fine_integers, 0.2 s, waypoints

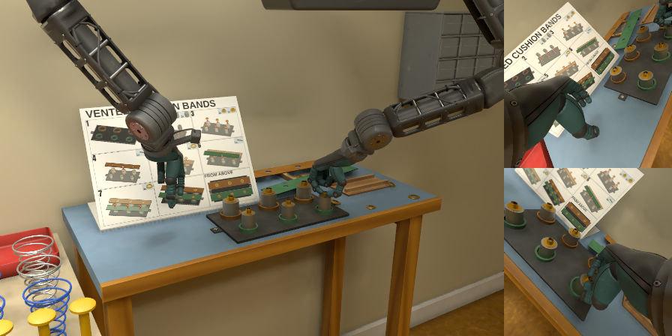R 138 -54 47, 3 2 -100, 90 43 4, 3, tips 17 33 106, 18 59 108, 6 44 70, -10 41 62. L 112 332 110, -1 -1 -100, -94 34 0, 51, tips 15 -14 125, 24 -80 125, 7 -80 125, -10 -40 66. Base. Camera -888 511 500, 89 -32 -31, -34 -94 0
13811,-5369,4705,16665,26378,497,288,1718,3334,10602,1830,5875,10766,645,4370,7032,-996,4129,6237,11159,33201,10984,17997,-25620,83,5118,1473,-1372,12453,2358,-7986,12546,661,-7993,12519,-990,-4014,6601,0,0,0

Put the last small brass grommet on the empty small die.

13806,-5390,4667,16663,26377,495,1143,1718,2734,10702,1730,6575,10766,633,4369,7111,-996,4129,6336,11161,33195,10988,17997,-25620,84,5097,1478,-1320,12454,2360,-7968,12545,665,-8006,12520,-987,-4013,6540,-1,3,-3
